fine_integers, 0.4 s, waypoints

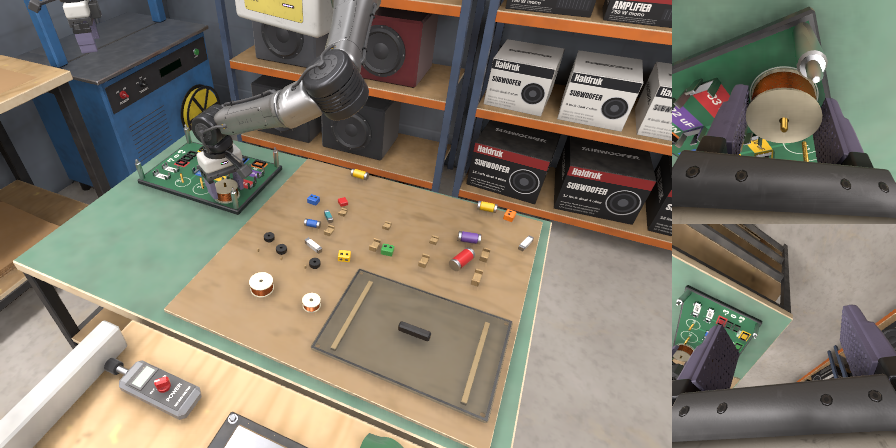R 420 -360 298, 0 1 -100, -57 -82 -1, 94. L 441 126 44, 0 0 -100, 95 -31 0, 59. Base. Camera 1029 918 744, -60 -46 -66, -60 80 0
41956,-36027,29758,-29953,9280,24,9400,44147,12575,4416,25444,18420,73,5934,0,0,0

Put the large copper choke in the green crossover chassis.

41960,-36018,29743,-29950,9279,21,9400,44175,12551,4265,25460,18419,52,7434,4,-24,1
